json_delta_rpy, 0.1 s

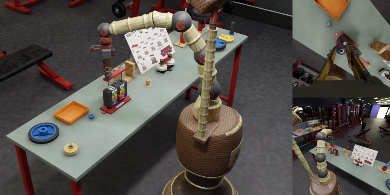R 572 249 252, 0 0 -100, 61 -79 0, 35. Base. Camera -687 1802 1463, 44 -69 -57, -84 -54 1

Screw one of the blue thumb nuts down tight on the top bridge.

{"arm": {"grip": 0.32}}
